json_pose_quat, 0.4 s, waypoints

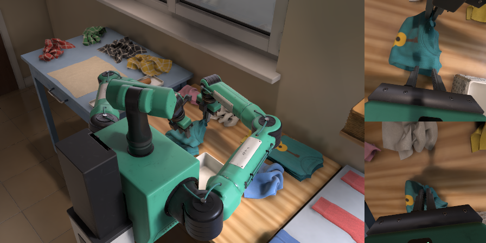R 581 216 101, 7 14 -99, 0 -99 -14, 7. L 434 207 101, 33 0 -94, 0 -100 0, 34. Base. Camera -392 -656 1114, 54 57 -62, 73 -69 0
{"right": {"position": [0.581, 0.216, 0.101], "rotation": [0.070, -0.997, 0.003, -0.033], "gripper": 0.007}, "left": {"position": [0.434, 0.207, 0.101], "rotation": [0.002, 0.986, -0.002, 0.169], "gripper": 0.034}, "base": [0.000, 0.000, 0.000]}

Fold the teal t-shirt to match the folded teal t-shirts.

{"right": {"position": [0.603, 0.223, 0.100], "rotation": [0.070, -0.997, 0.002, -0.033], "gripper": 0.005}, "left": {"position": [0.432, 0.206, 0.108], "rotation": [0.001, 0.985, -0.001, 0.170]}}
